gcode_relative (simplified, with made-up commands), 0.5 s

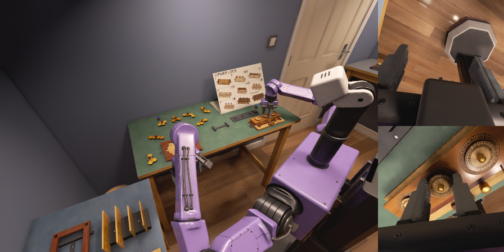R 434 -396 48, 0 0 -100, -75 -66 0, 35. L 350 360 192, 0 0 -100, 0 -100 0, 94. Base. Camera 32 585 748, 62 -48 -63, -65 -75 -7

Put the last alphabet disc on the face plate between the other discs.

T1 G91 G1 X0.0 Y0.0 Z0.0 A0.0 B0.0 C0.5 S54.9
